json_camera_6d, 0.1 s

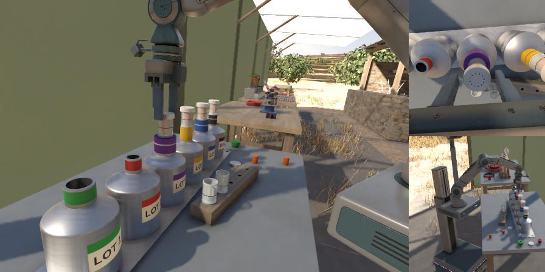R -94 -57 538, -7 96 27, 35 -24 91, 58. Base. Camera 338, 6 -96 -27
{"arm": {"position": [-0.094, -0.057, 0.538], "rotation": [-0.936, -0.155, 0.317, 0.346, -0.235, 0.908], "gripper": 0.058}, "base": [0.000, 0.000, 0.000]}

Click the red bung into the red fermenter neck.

{"arm": {"position": [-0.093, -0.065, 0.538], "rotation": [-0.936, -0.155, 0.316, 0.346, -0.235, 0.908], "gripper": 0.058}, "base": [0.000, 0.000, 0.000]}
